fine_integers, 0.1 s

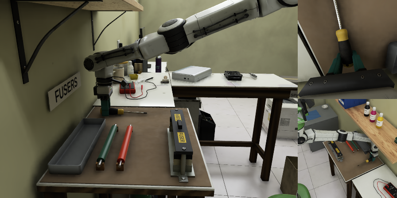R 955 -125 13, 0 0 -100, -5 100 0, 32. Base. Camera 698 876 398, 7 -95 -31, -100 -7 0
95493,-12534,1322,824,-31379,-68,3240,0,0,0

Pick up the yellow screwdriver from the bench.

95245,-12487,2372,554,-31693,-14,0,0,-3,-2
